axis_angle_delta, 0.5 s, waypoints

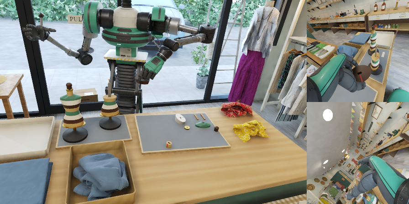R 383 -350 477, 54 83 17, 80 -56 22, 96, tips 15 -12 123, 21 106 124, 4 106 125, -13 107 122, -28 104 102. L 426 157 280, -16 -37 -92, -91 40 0, 34, tips 15 -12 124, 15 -77 126, 7 -45 63, -10 -42 56, -22 -41 51. Base. Camera 1429 239 697, -88 -2 -48, -6 100 7

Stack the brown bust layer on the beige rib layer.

right position: 0.0 0.0 -0.1
left position: 1.4 -7.1 2.4; rotation: -0.02 0.00 1.00 35.5; gripper: 1.8; thumb: 0.1 -1.9 -0.3; index: 0.2 1.9 -0.3; ring: 0.0 0.0 0.0; little: 0.0 0.0 0.0
